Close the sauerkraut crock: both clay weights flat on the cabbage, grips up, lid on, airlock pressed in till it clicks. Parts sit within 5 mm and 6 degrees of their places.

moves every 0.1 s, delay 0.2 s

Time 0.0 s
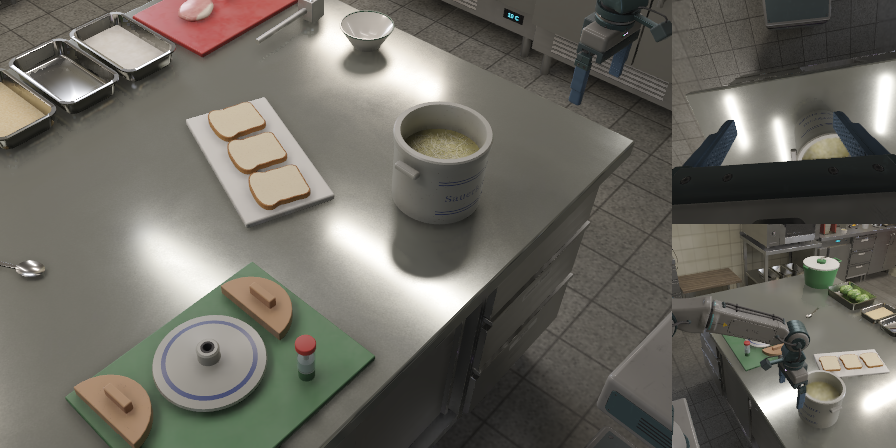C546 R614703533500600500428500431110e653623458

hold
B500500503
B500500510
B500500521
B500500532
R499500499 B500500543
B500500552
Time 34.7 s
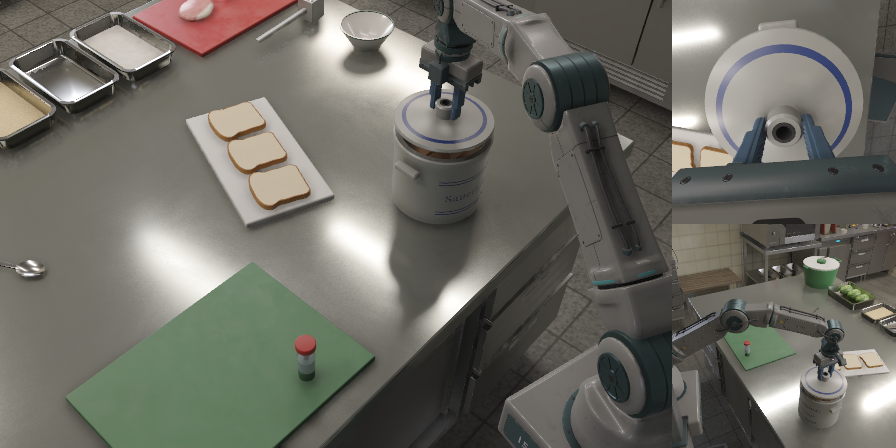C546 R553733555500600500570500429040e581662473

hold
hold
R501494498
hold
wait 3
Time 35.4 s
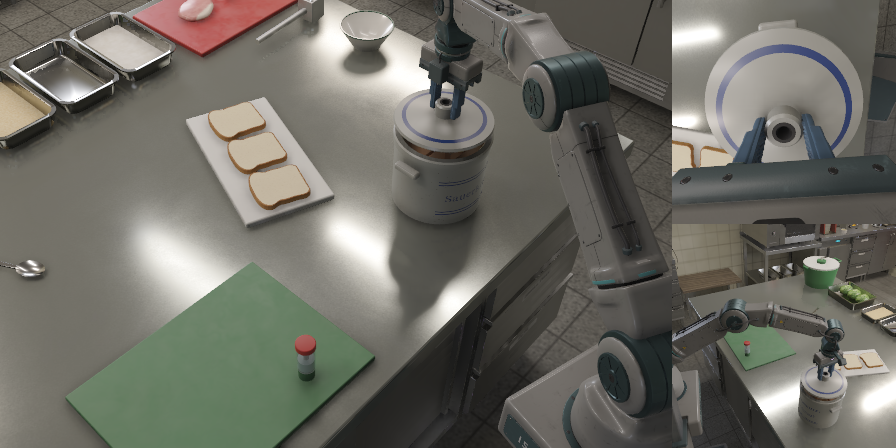C546 R553733555500600500570500429040e581661472

R501503499501501500500
R502508498
R502511498
R501506499500500499500
R500503499
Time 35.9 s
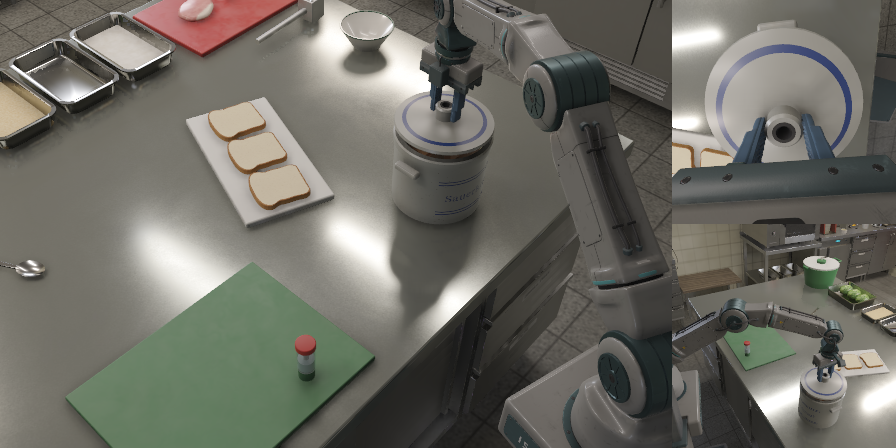C546 R553736555500600501570501428040e581661472

R500504499500500500524
hold
hold
R500502499
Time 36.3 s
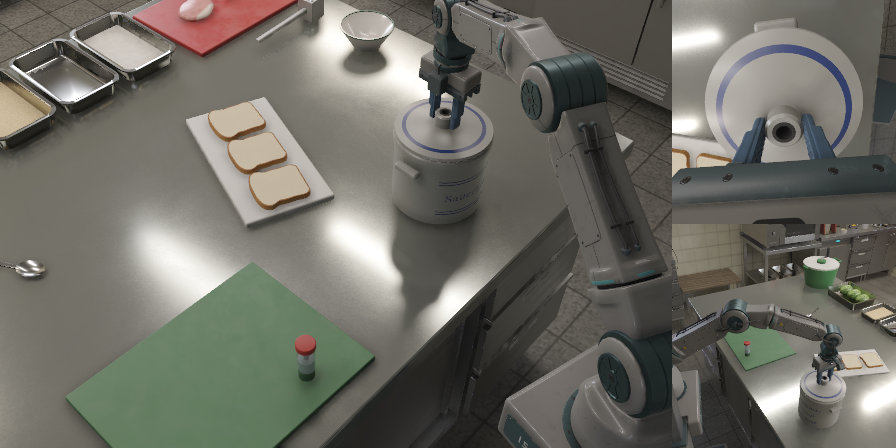C546 R553739555500600501570500428054e580662473

hold
hold
R500500500
hold
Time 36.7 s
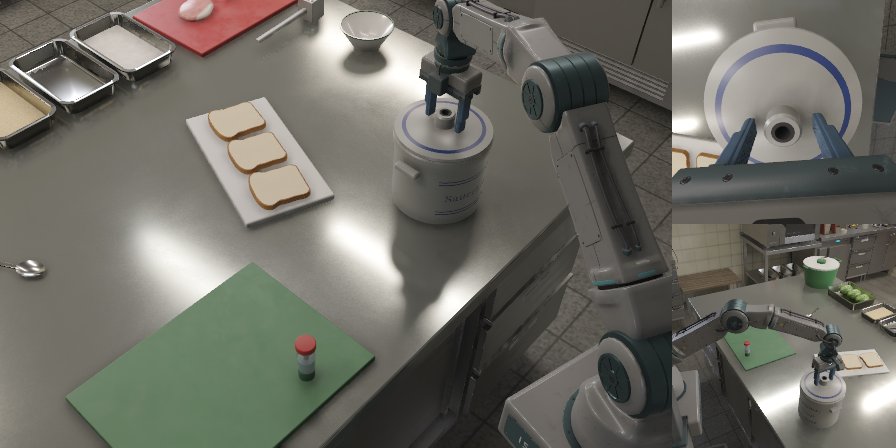C546 R554739555500600500570500428064e580662473

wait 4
R500500500
hold
hold
R499489500
R497478496
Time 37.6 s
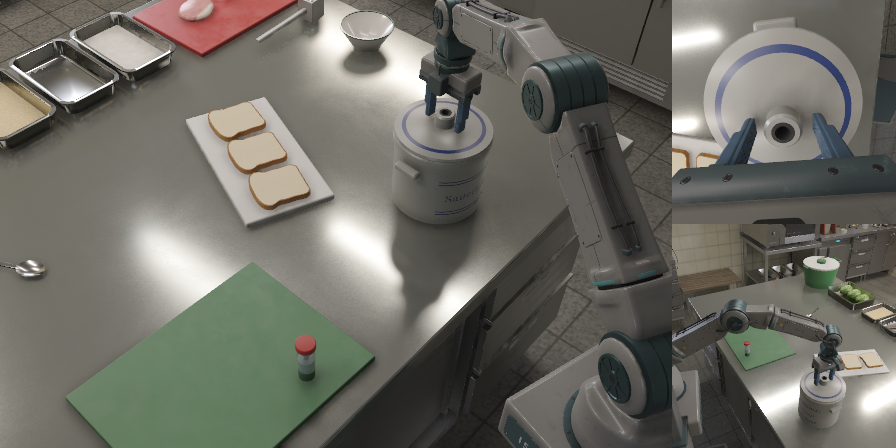C546 R554739555500600500570500428064e580662473

R489476481
R480484463
R472495451
R471503448
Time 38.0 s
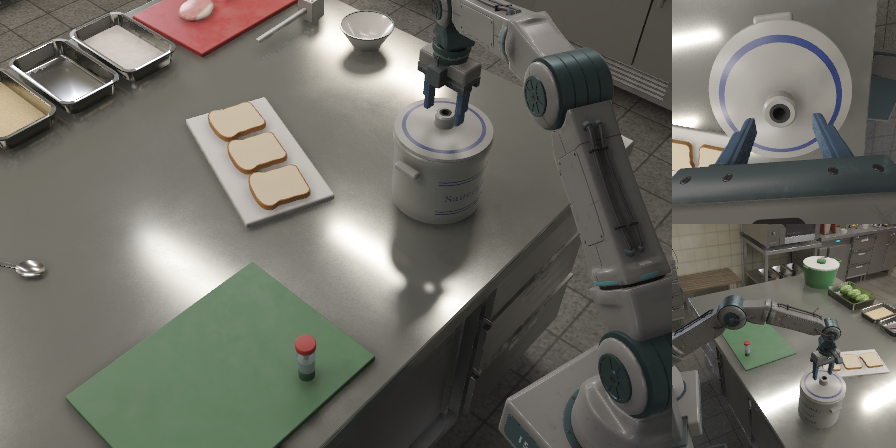C546 R551732550500600500570500428064e580659470

R471508448
R471509448
R470509447
R470508447
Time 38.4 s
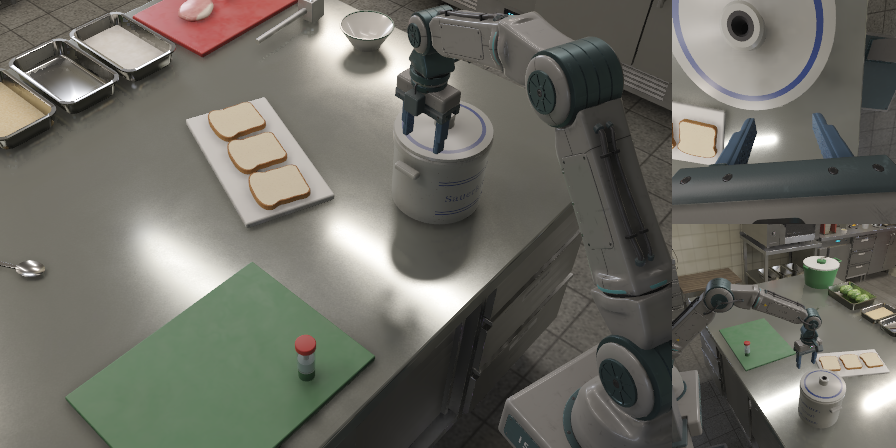C546 R539734530500600501570501428064e577646457

R470508447
R470508447
R470509447
R470509448500500500500
